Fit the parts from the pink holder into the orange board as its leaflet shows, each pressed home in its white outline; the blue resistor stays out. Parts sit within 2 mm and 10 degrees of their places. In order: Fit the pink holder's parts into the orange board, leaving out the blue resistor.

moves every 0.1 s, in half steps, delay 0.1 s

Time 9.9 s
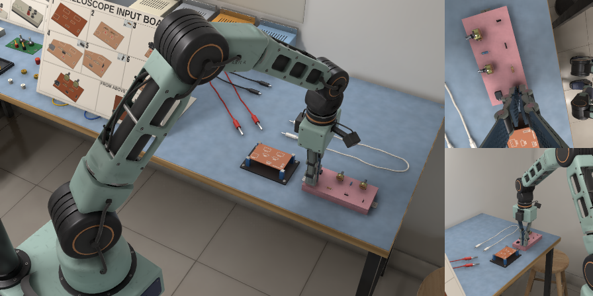C544 R553731471500600500451500413004e491616429

hold
hold
R500498500
R500496500
R500492500
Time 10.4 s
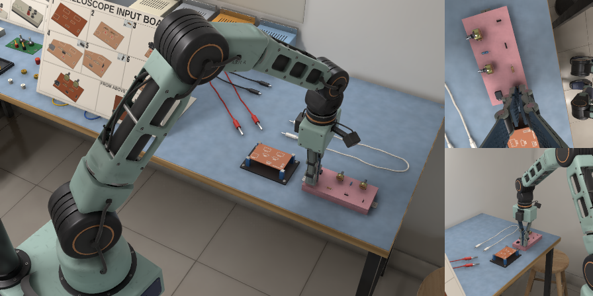C544 R553731471500600500451500413003e491616429

R500488500
R495478506
R485466513
R464466532
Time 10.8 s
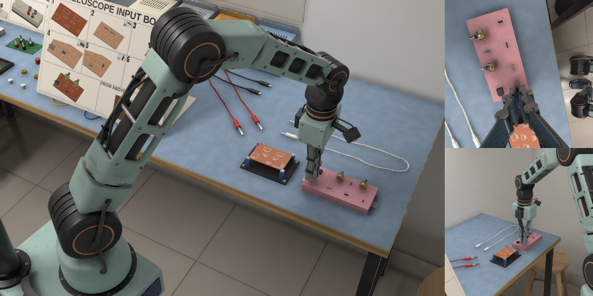C544 R552726472500600500451500413003e488614429

R440476551
R429490563
R429500561
R445510548
